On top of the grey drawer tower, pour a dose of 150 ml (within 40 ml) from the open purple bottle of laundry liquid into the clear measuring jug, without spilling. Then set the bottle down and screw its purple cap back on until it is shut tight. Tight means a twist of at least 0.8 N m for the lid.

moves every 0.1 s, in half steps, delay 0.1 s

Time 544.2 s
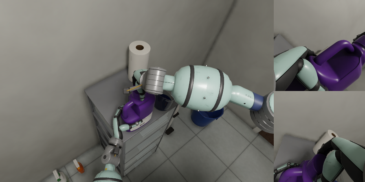C554 R510640352500600503483497598049t508510624i525572625m508575626r490543556e595591301 L508682350579489560561513422083t516504625i521405625m504407626r487409622e485688218

hold
hold
Rt515530495i497486496m498485495
R501500496t501503500i500499500m500498500
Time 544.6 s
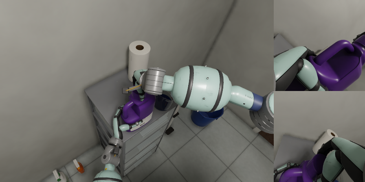C554 R510640353499600503483497599049t507510624i525572625m508575626r490543556e595591301 L508682350579489560561513422083t517504625i521405625m504407626r487409622e485687218

Rt500499500i500501500m500501500
hold
Rt502500500i500501500
Rt502500500i500502500m500501500
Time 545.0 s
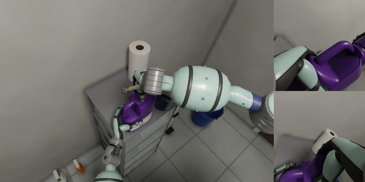C554 R510641353499600502486497599053t506507623i525574626m508577626r490543556e594591301 L508682350578490562563514424083t515504625i521405625m504406626r487408622e487688218

Rt502497500i500505500m500504500
Rt506498501i499508500m499508500r500498504
Rt507498501i499510500m499510500r500497506
Rt506498501i499511500m499510500r500498508
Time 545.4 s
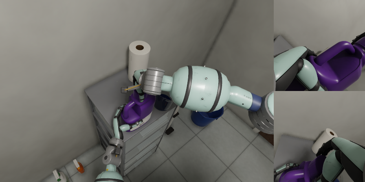C554 R510641353499600502487498599063t511505624i525581626m507584626r490541559e594591301 L508682350577490563563514424083t515504625i521405625m504406626r487408622e487688218

Rt503496500i499511500m499509499
Rt502493500i499511500m499510499r500500504
Rt501493500i500509500
Rr500500502
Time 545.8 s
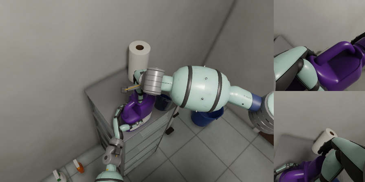C554 R510641353499600502487498599082t515498624i524595626m506595625r490540565e594591301 L508682350577490563563514424083t514504625i521405625m504406626r487408622e487688218

Lt501455498m501517498r500509501
Rr500500501
R501492496
R504478495 Lt502455498i499533498r500508501
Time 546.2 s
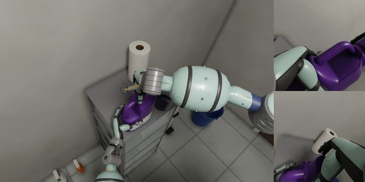C554 R510640353499600502487498599086t515496624i524597626m506597625r490540566e594591301 L508682350577490563563514424083t515504625i521405625m505406626r487408622e487688218

R508460494 L499500496499500502500t500475502i499518501m500510500r500504500
R515444494501502503500 Lt500498500i500502500m500501500r500501500
R535444497502506507500t500502500i500498500m500499500 Lt499500500i500499500m500499500r500499500
R569466502503510516500t500505501i500499500m500497500r500500499 Lt499500500
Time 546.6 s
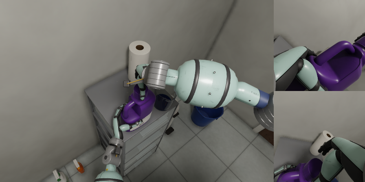C554 R514630353497600503489496599086t515496624i524597626m506597625r490540566e599586301 L507682350577490563563514424088t515506624i521403625m504404626r487406622e487688218

R595488507504514525500t500501500i500501500m500498501r500499500 Lt499500500i500500501m501500500r500499500
R607502509504516527500t500502500i500498500e629528519 L501500496i500501500m501500500
R607508509504516527500t500507500i499496500m500496500r500500499e628532508 Lt499503499i500498500m500497500r500496500
R603512508504516527500t500499500i500501500m500499500r500501500e621538499 Lt499507498i500495500m500490499r500487500
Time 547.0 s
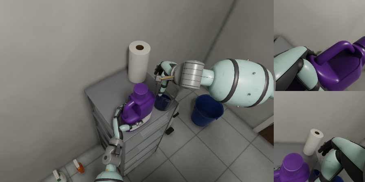C554 R535630356479597508501492600079t515500625i524594626m506594626r490540566e626589305 L508683350577491563563514424091t515507624i521400624m505402626r487404622e487688218

R595526505503516528500t500501500i500499500m500497500e610550493 Lt500513495i500489497m499485497r501484498
R582548507505518529500t500500499i500497500r500500501 Lt500512494i500487495m499485495r501486495
R571570509505518529500t501512500i500494500m500494499r500500499 Lt501511494i500484491m499489494r501491495
R560584510505518529500t500499500i500501500m500499500r500499500 Lt498509494i500483488m500491493r500490493
